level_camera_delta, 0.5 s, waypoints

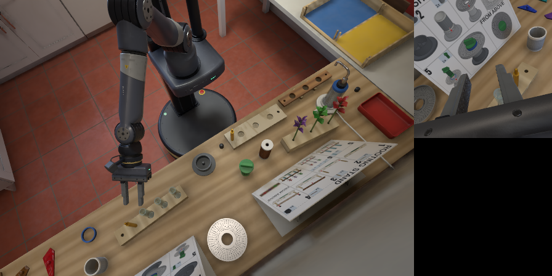R -312 766 126, -6 55 -83, -100 -1 7, 38. Base. Camera 1815, -9 91 40, 100 10 0

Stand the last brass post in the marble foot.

R421634469500458500500 B500500500
